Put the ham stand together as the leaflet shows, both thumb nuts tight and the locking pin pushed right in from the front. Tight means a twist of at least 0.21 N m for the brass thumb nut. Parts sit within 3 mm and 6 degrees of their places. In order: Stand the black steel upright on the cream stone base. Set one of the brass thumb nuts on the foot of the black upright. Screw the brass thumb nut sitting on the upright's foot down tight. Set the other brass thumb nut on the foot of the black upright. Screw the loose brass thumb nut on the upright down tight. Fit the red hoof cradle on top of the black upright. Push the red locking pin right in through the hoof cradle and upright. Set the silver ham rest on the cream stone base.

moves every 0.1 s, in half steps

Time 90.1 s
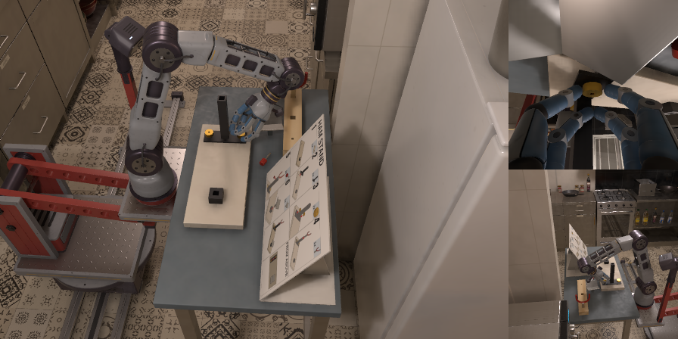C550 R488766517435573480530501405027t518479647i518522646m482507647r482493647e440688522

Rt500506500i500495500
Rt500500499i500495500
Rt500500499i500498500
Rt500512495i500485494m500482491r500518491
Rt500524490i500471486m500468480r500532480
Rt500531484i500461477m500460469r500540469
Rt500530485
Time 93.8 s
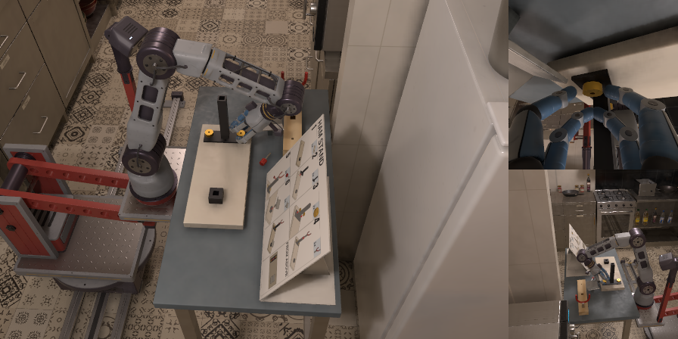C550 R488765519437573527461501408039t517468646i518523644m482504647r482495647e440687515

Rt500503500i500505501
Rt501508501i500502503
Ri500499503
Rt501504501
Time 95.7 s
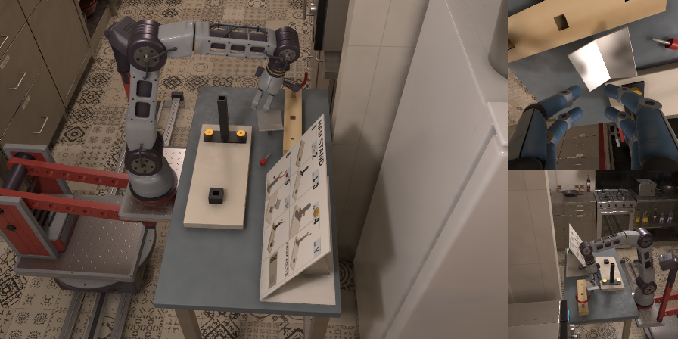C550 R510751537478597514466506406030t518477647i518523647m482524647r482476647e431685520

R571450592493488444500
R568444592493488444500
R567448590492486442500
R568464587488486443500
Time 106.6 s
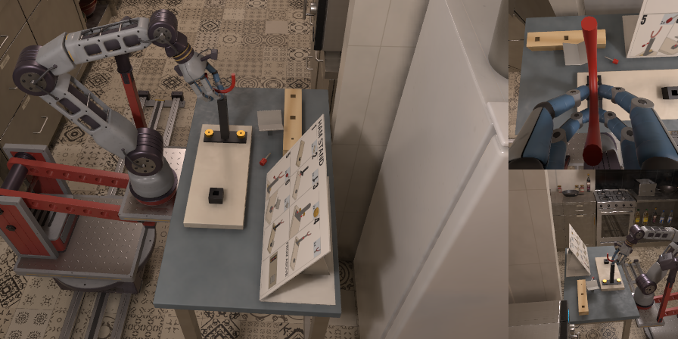C550 R473729519547588496490501401009t518488646i518514646m482504645r482495645e352699514

R500512500i499462476
R500504500t500527484i499461476
R498504501i499462477
Ri499462477
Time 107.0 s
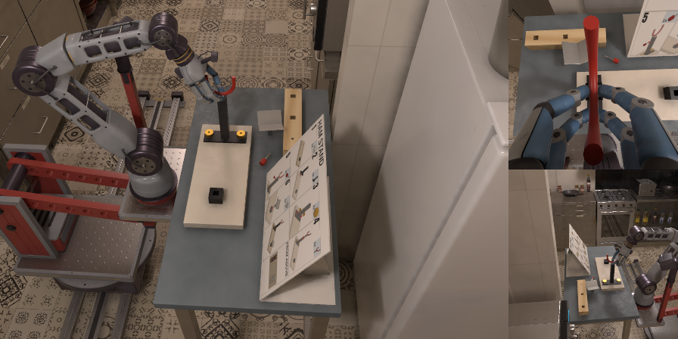C550 R473731519547588496490501400009t518488646i518514646m482504645r482495645e352699514

Ri499462477
Ri499462477
Ri499462477
Ri499462477
R500504500t500515493i499479490m500481489r500519489
Rt499500500i500499500m500499500r500501500
Rt500499500i500501500m500501500r500499500
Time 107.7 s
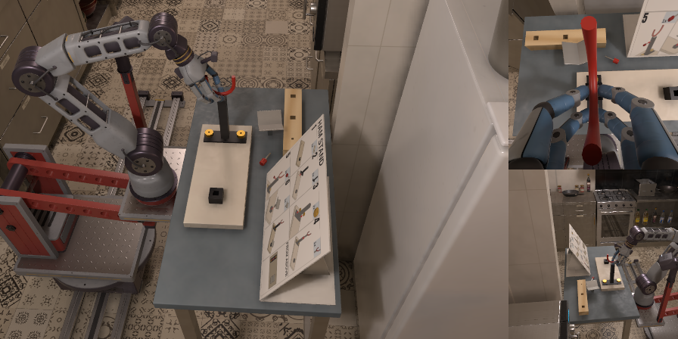C550 R473731519548588496490501400010t518487646i518514646m482505645r482494645e352699514

hold
Rt501500499i500501500m500500499r500500499
Rt500500499m500500499r500500499
Rt500495500i500504500m500504500r500496500
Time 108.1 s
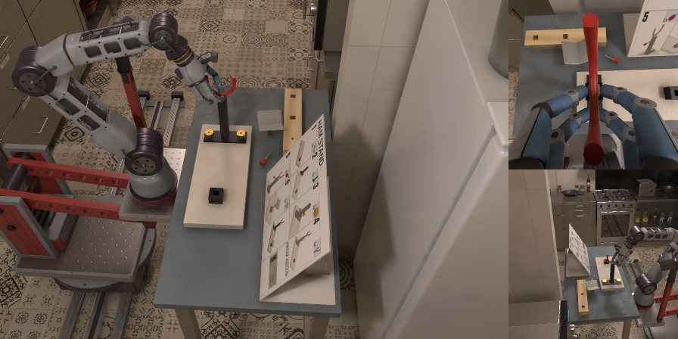C550 R473731519547588496490501400014t518486646i518516646m482507645r482493645e352699514

Rt500490500i500509500m500512501r500488501
Ri500509500m500513501r500487501
Rt500496500i500505500
Rt500501501i500500501
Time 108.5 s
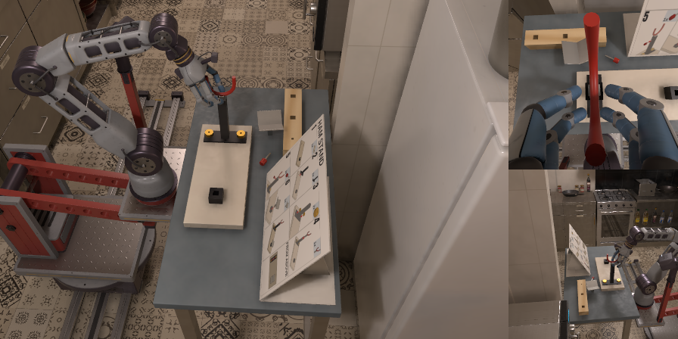C550 R473731519547588496490501400032t518477646i518525646m482519646r482481646e352699514

Rm500503500
R496496502i500497500
R491490500
R480476501
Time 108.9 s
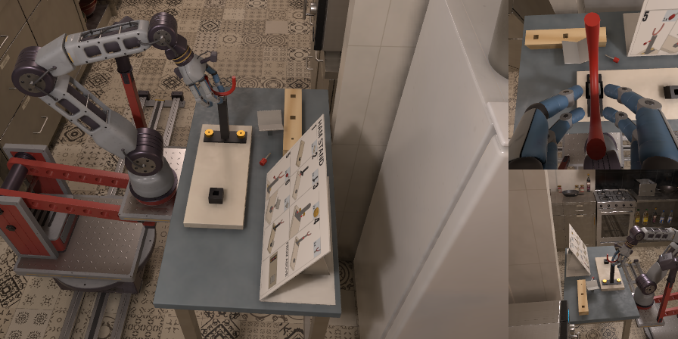C550 R472730519547588496490501400027t518479647i518522647m482521646r482479646e352699514

R468460502
R460448504498494501500
R461446501495486503500
R465448497488472503500
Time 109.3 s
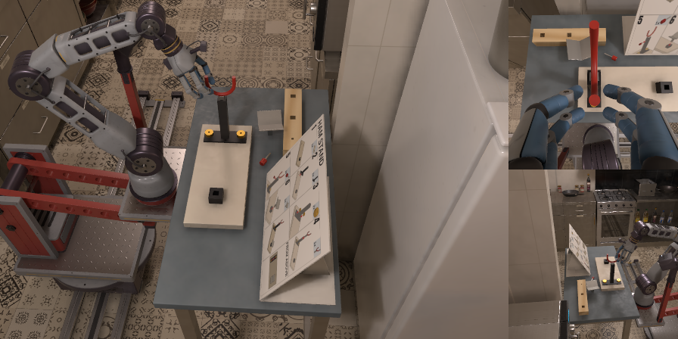C550 R465721520547588497494500400027t518479647i518522646m482522646r482479646e349701513

R472452491482456504500
R478456486477444507500
R485462483473438508500
R491468480473438508500
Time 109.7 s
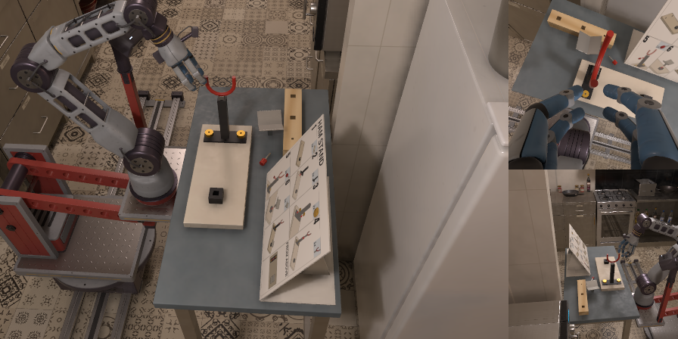C550 R460712518544590500529486405027t518479647i518522646m482522646r482479646e349700522

R498476477471438509500
R506486475470438508500
R513494472470438508500
R518504469469438510500
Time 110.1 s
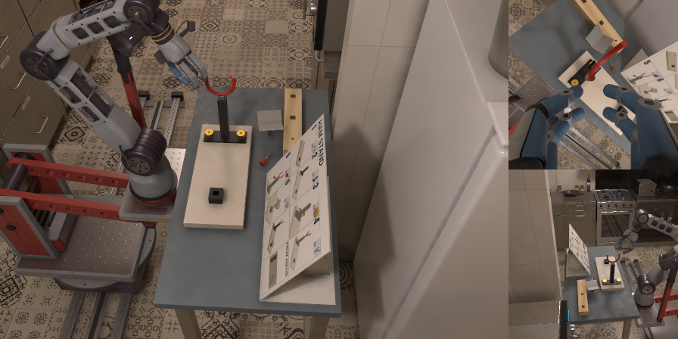C550 R460709513540592500566472431027t518479647i518522646m482522646r482479646e356697531

R526512466470438512500
R532518465470438512500
R536524463472438511500
R538530464473436513500
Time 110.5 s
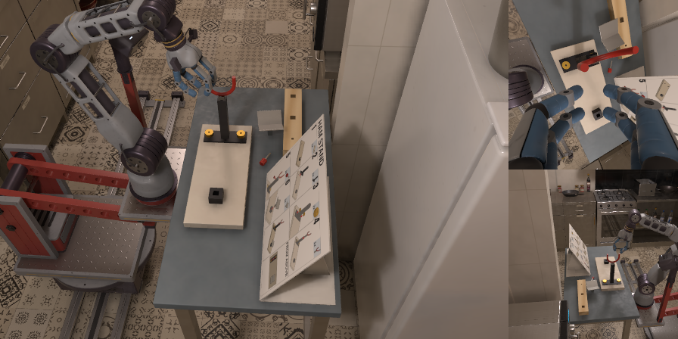C550 R465711507533594498588468466027t518479647i518522646m482522646r482479646e364693532

R540536463476436514500
R543540464477436513500
R545544465478436510500
R546546467478436510500
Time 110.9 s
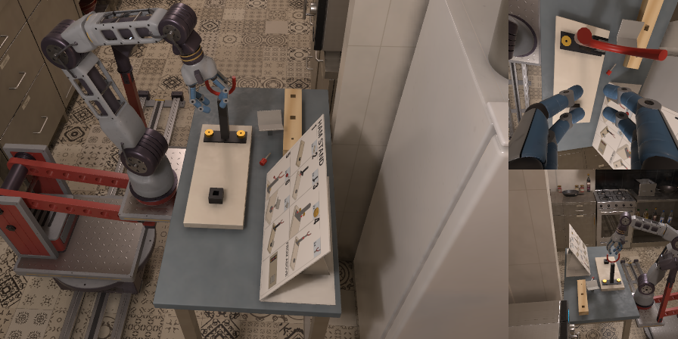C550 R474720499526596495595475518027t518479647i518522646m482522646r482479646e373689531

R547550469480434509500
R546552471480434509500
R547554473481434507500
R547554478482434504500
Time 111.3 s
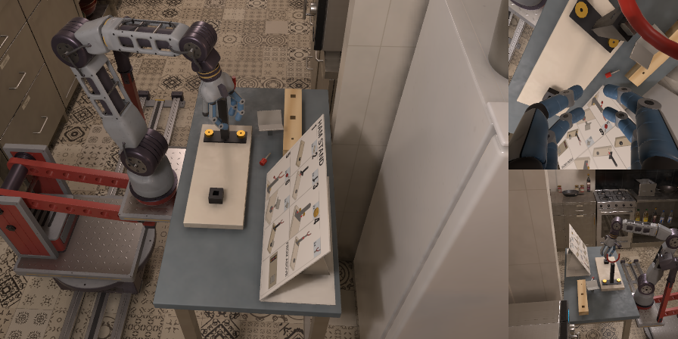C550 R484730493523597493578486561027t518479647i518522646m482522646r482479646e382686528

R544554481484434503500
R543554488484434503500
R540554492484432503500
R539552497487432504500
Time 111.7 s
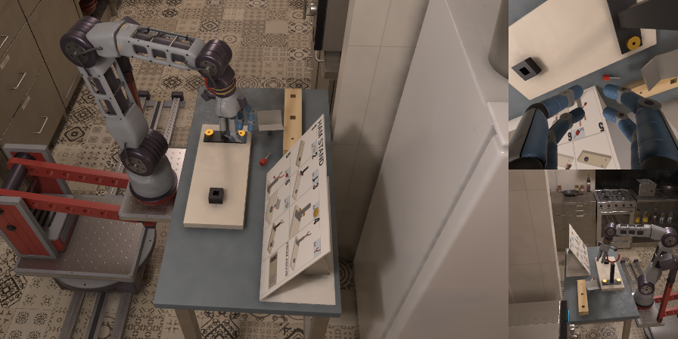C550 R492741490523597493542496590027t518479647i518522646m482522646r482479646e389685526

R537550502489432505500
R537550507490432507500
R534548510492432506500
R533548513495432507500
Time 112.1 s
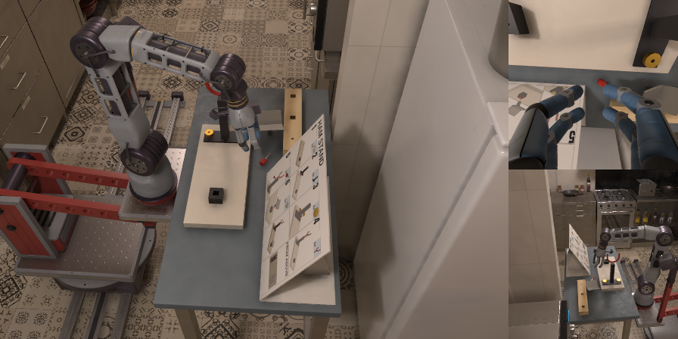C550 R500751491521598497496504600027t518479647i518522646m482522646r482479646e397683523

R530546517497432508500
R531548518499432507500
R532546520502432508500
R529548519503436507500
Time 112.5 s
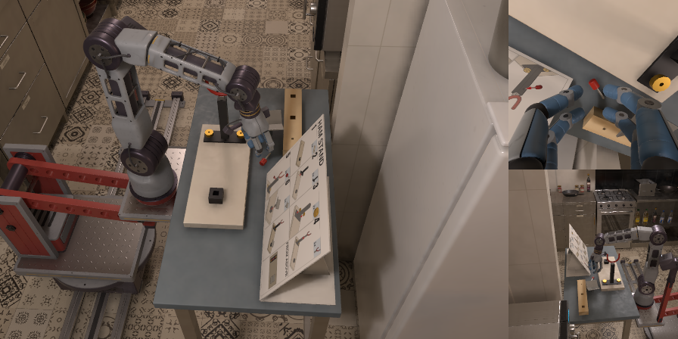C550 R506761494516599505451503587027t518479647i518522646m482522646r482479646e407683519

R526548517503446507500
R519542513502460504500
R512532507501478502500
R504518503
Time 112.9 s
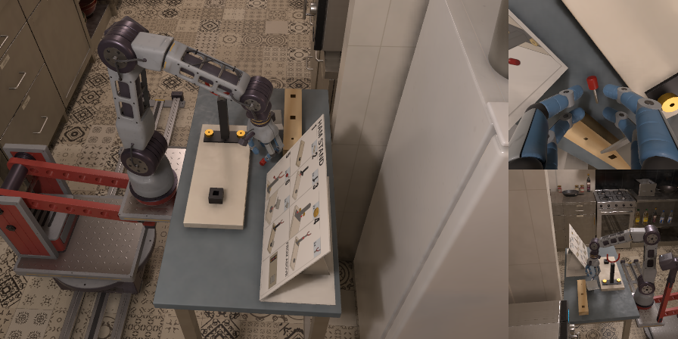C550 R510769497510599510428500569027t518479647i518522646m482522646r482479646e416683517

hold
R500502500
hold
hold
R501508502
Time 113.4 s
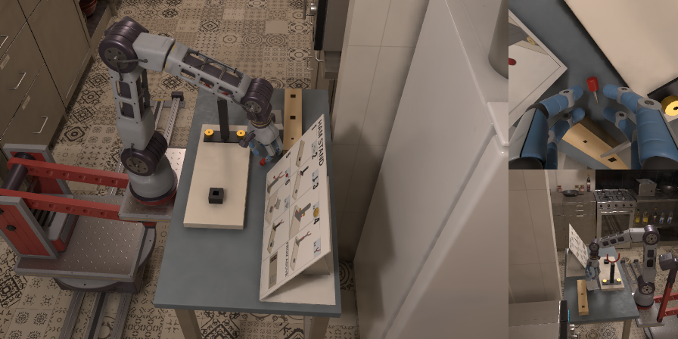C550 R510770497510599511428500569027t518479647i518522646m482522646r482479646e416683517

R503516501
R505528502501498502500
R505532502
R504528503
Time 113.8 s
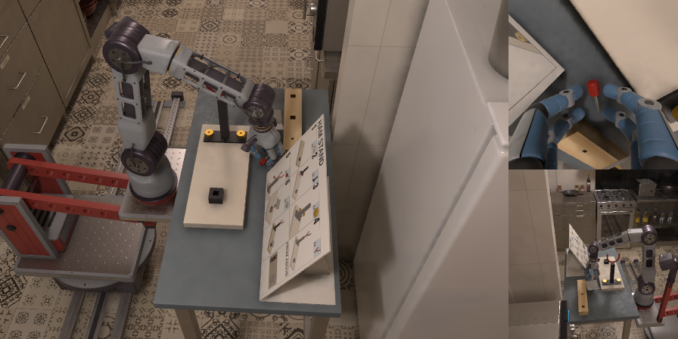C550 R511775498509599511427499569027t518479647i518522646m482522646r482479646e419683516

R501518502
hold
hold
Rt500499500
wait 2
Rt500504500i500497500m500498500r500503500
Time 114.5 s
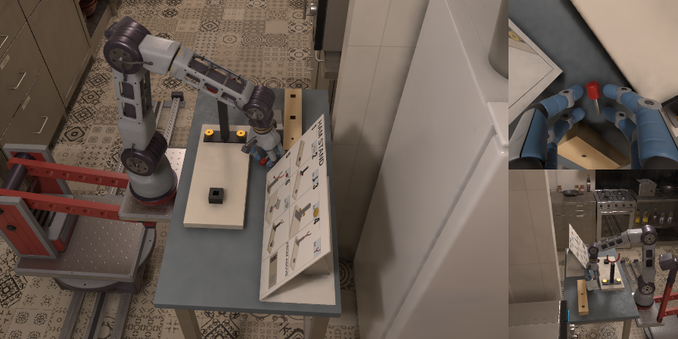C550 R511777498509599511427499569026t518479646i518522646m482522646r482479646e420683516

Ri500496500m500496500r500504500
Rt500505500i500496500
Rt500505500i500496500m500496500r500504500
Rt500505500i500496500m500496500r500504500
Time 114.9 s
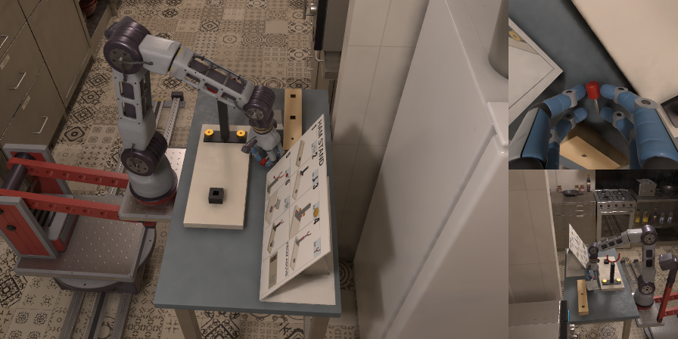C550 R511777498509599511427499569018t518483647i518517646m482517646r482484646e420683516

Rt500505500i500496501m500496501r500504501
Rt500506499i500499500m500496500r500504500
Rt500501499i500501500m500496500r500505500
Rt500506497i500492497m500493497r500507497
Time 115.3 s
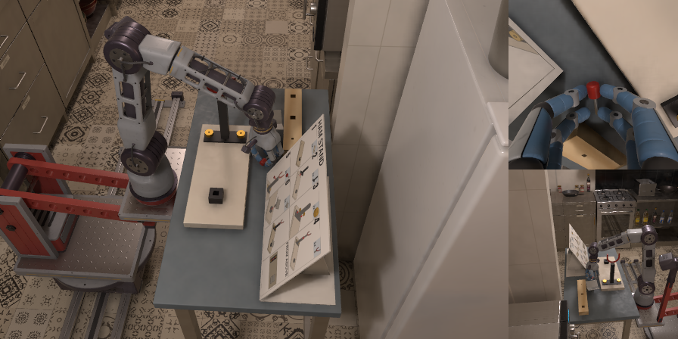C550 R511777498509599511427499568015t518485647i518517647m482513646r482488646e420683516

Rt500516493i500476490m500479490r500520490
Rt500525487i500464480m500468481r500531480
Rt500528485i500460475m500468479r500531479
R499500498i500461476m500470480r500529481
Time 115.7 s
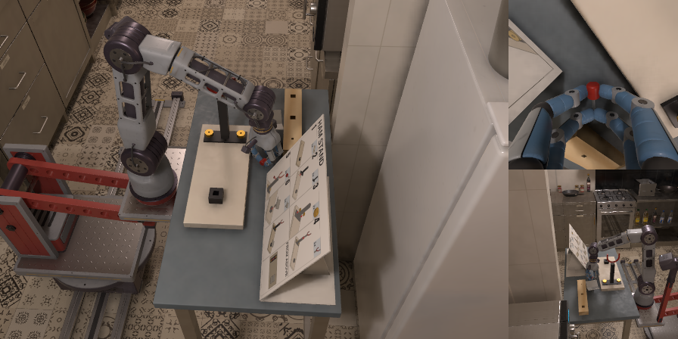C550 R511777498509599511427499569011t518487646i518514646m482507643r482496643e420683516

R499494498i500462477r500528481
R500484500t500527485i500463477
R500474500t500526486i500463478m500472482r500526483
R500472500
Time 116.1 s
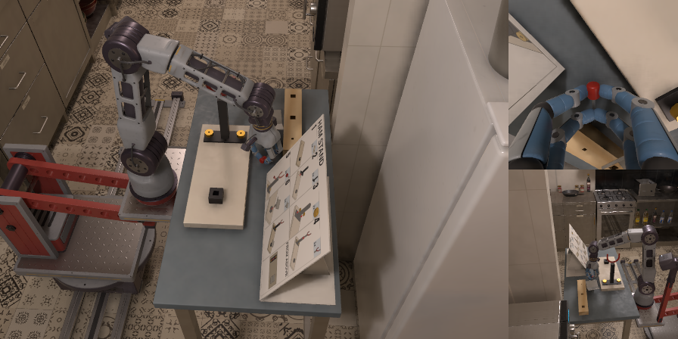C550 R510773498509599511427499569011t518487646i518514646m482506643r482496643e419683516

R500476500t500525487i500464479m500473483r500525484
R500486500i500465479r500524484
R500494500m500474483
Rt500524487i500465480m500474484
hold
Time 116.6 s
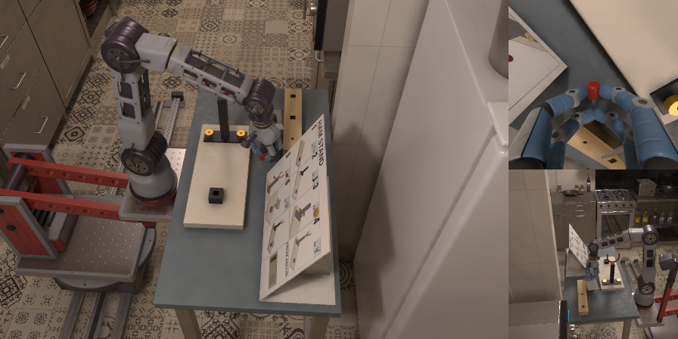C550 R511771498509599511427499569011t519487646i518514646m482506643r482496643e418683516

hold
R500498500
Re496508502
Re494520501
Re492530502
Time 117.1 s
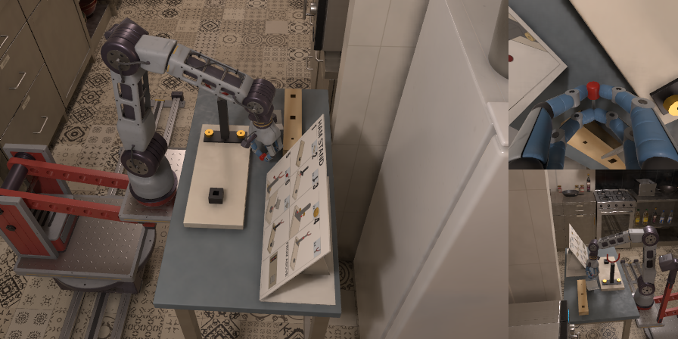C550 R511771498509599511427499569011t519487646i518514646m482506643r482496643e417685516

Re490536503
Re492538502
Re492538502
R500500500e494532501
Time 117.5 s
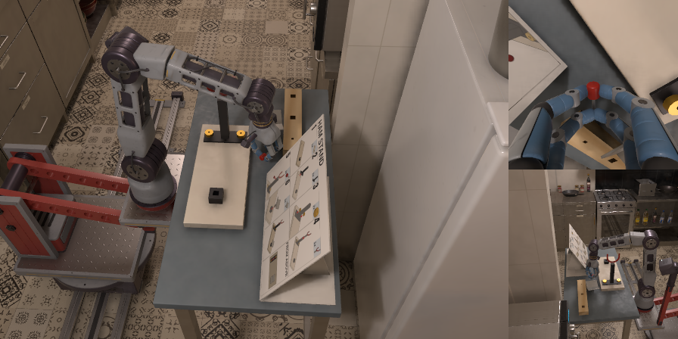C550 R511771498509599511427499569011t519487646i518514646m482506643r482496643e416692517

Re496526500
R500502500
hold
R500500500
hold
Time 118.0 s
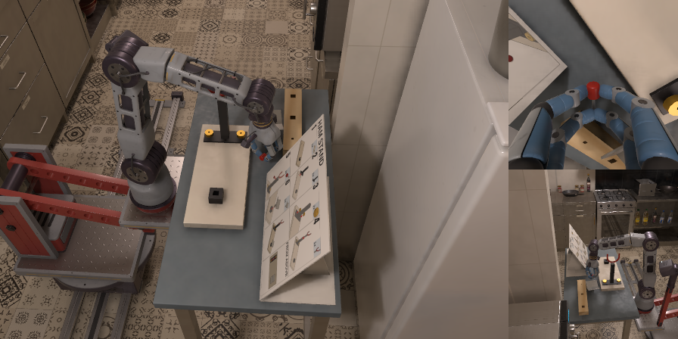C550 R511771498509599511427499569011t519487646i518514646m482506643r482496643e415695517

hold
R495498498500510500500
R488496494499522498500
R477490489499540498500
R467488487499554498500
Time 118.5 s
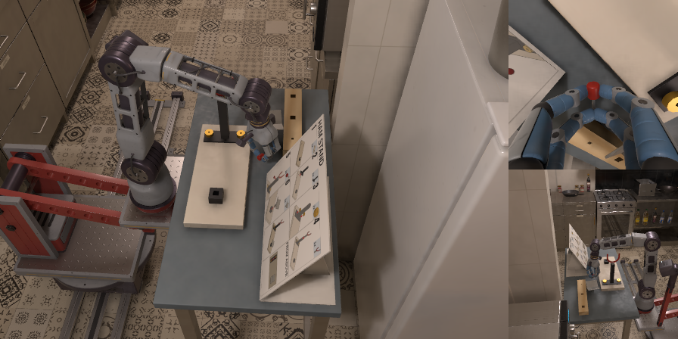C550 R508770497511599509438500578011t519487646i518514646m482506643r482496643e412695517

R461486488501564497500
R458490487501566497500
R458494487500566496500
R458498487502564495500
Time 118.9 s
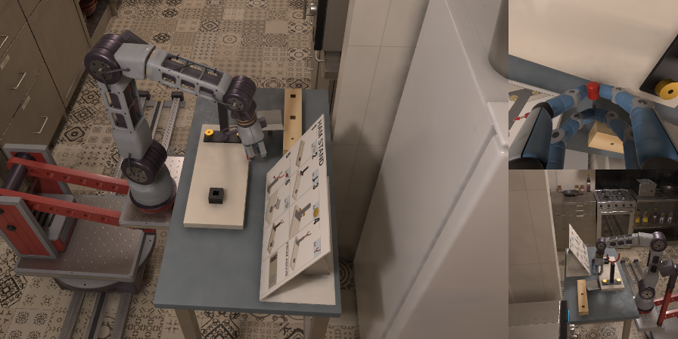C550 R501768494516599504478500597011t519487646i518514646m482506643r482496643e401695521

R464504490502554495500
R474508492501540497500
R488510497502522499500i501465479
R495508498
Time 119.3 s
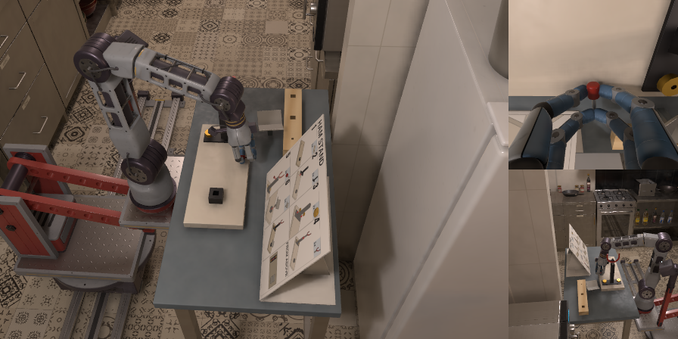C550 R495769492519598499507499600011t519487646i518514646m482506643r482496643e395695523

R499506498500500500500
R500502500
hold
Ri501464479
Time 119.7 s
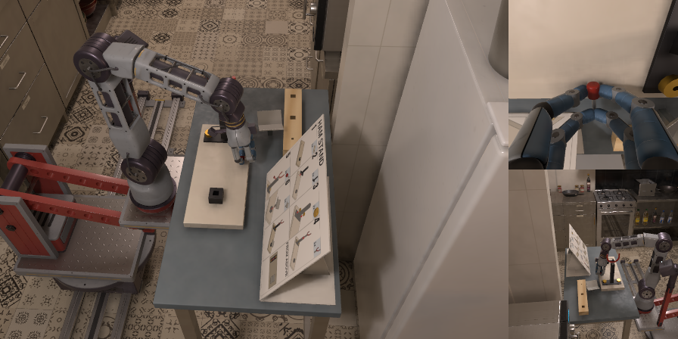C550 R495770492519598499507499600011t519487646i518514646m482506643r482496643e395695523

Ri501464479
Rt500513495i501481492m500486493r500513493
Rt500501500i500499500m500499500r500501500
Rt500499500i500501500m500501500r500499500
hold
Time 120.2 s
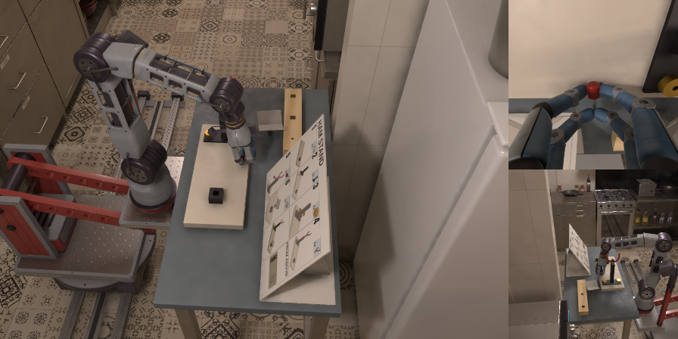C550 R495770492519598499507499600015t519485647i518516647m482508644r482494644e395695523

Rt500499499i500500499m500500499r500500499
Ri500501500m500500499r500500499
Rt500495500i500504500m500504500r500495500
Rt500493500i500507500m500510502r500488502
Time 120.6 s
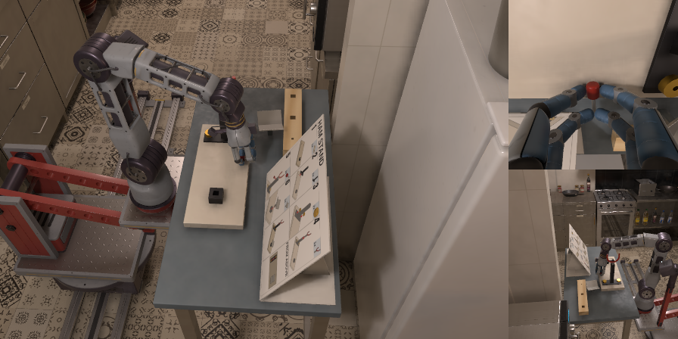C550 R495770492519598500507499600019t519482646i518517646m482510644r482492643e395695523

Rt500493500i500509500m500511502r500487503
Ri500508500m500509502
Ri500506501r500494502
Rt500500501i500502501m500503501r500496501
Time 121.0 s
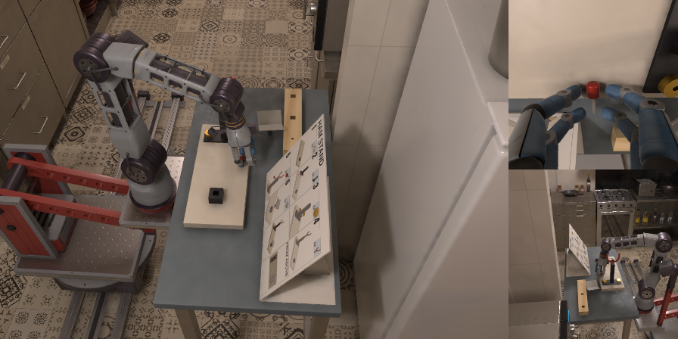C550 R495770492519598500507499600032t519477646i518525646m482520646r482480646e395695523

Rt500501500i500499500m500499500r500501500
Rt500507498i500490497m500490497r500510497
Rt500510497i500484495m500485495r500515495
Rt500507498i500489497m500491497r500509497
R498500501499500494500t500496502i500504503m500509503r500491503
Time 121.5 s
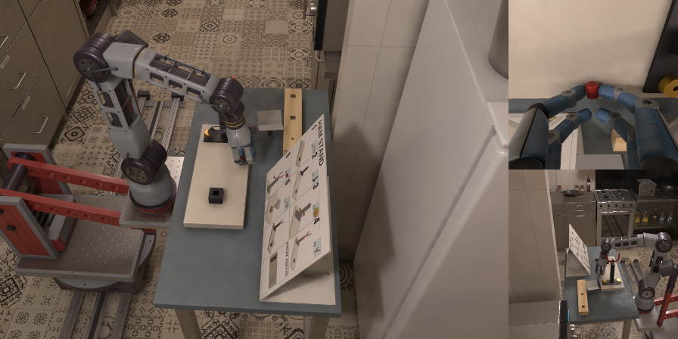C550 R495770492519598500507499600015t519484644i518515643m482510643r482490643e395695523

R496498500499500485500t500494503i500508504
R492496502499500470500t500493502i500509503r500489503
R489494501497500453500i500505502
R486496502496498440500t500496501
